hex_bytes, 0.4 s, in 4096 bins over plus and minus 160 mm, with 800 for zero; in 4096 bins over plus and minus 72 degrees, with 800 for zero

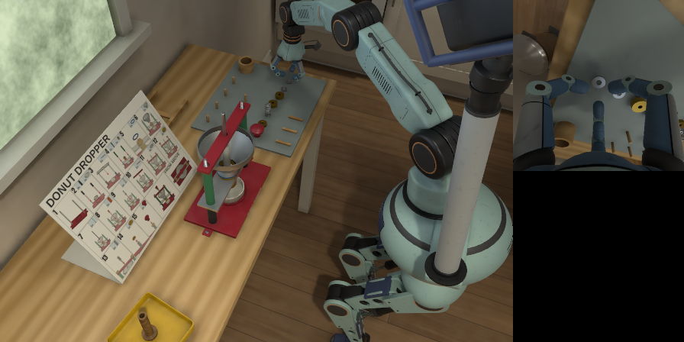R 117 1091 1353, 0 100 0, -39 0 -92, 31, tips 0 -24 133, 21 12 132, -20 12 133. Base. Camera 1120, 0 77 64, 100 0 0

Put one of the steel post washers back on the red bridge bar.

80A81094B800800800C6A800800800800800800800800800800800800
